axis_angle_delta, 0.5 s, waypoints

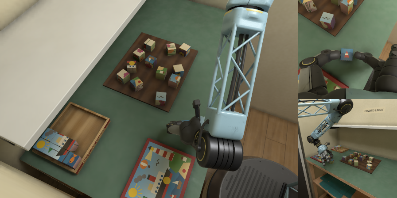R 547 99 58, 41 -50 -77, -76 -65 1, 38, tips 0 -32 158, 30 124 157, 0 29 160, -30 122 159. Camera 482 459 738, 29 -45 -84, -83 -56 1

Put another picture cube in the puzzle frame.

position: 0.0 -0.1 -1.8; rotation: -0.52 0.49 0.70 0.7; gripper: 2.8; thumb: 0.0 0.5 0.0; index: 0.0 0.0 0.0; middle: 0.0 -0.5 0.0; ring: 0.0 0.2 -0.2
